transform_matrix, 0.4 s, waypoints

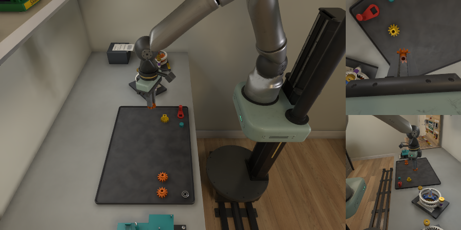R 523 138 111, 0 1 -100, 39 92 1, 13. Base. Camera 441 762 662, 0 -71 -71, -100 0 1
matrix: -0.922 0.387 0.004 0.523 0.387 0.922 0.006 0.138 -0.001 0.007 -1.000 0.111; gripper: 0.013
base: 0.000 0.000 0.000

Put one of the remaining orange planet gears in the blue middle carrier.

matrix: -0.912 0.409 0.004 0.557 0.409 0.912 -0.001 0.001 -0.004 0.001 -1.000 0.134; gripper: 0.007
